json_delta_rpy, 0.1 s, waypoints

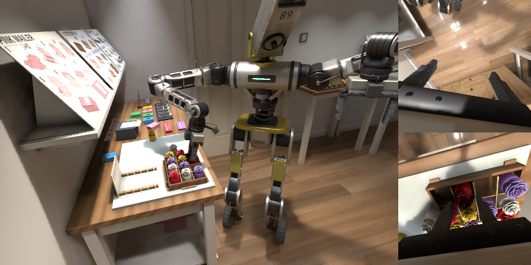R 366 -247 79, 14 -19 -97, 80 59 0, 47. L 330 331 303, 0 0 -100, 0 100 0, 110. Base. Camera 1065 116 597, -81 -37 -46, -38 92 -7

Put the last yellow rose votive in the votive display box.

{"right": {"position": {"x": -2.3, "y": -4.5, "z": 21.3}, "rotation": {"roll": 0.1, "pitch": -0.1, "yaw": -0.6}}, "left": {"position": {"x": 0.0, "y": -0.9, "z": 0.2}}, "base": {"forward": -0.5, "left": 0.1, "turn_left": 0.0}}
